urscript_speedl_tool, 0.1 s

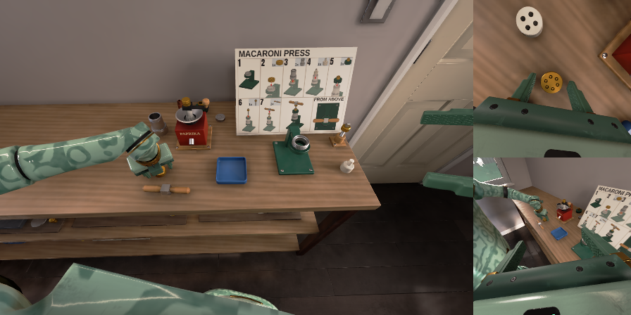R 276 198 178, -83 34 44, 44 -9 89, 110. L -258 523 362, -14 95 27, 87 -1 50, 62. Base. Camera 1381, 0 78 62, 100 0 0

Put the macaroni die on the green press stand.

speedl(in_tool([0.000, 0.000, 0.000, 0.00, 0.00, 0.00]), a=5) # right
rq_move(0) # right
speedl(in_tool([-0.008, 0.000, 0.003, 0.00, 0.00, 0.00]), a=5) # left
rq_move(194) # left
set_base([0.000, 0.000, 0.00])
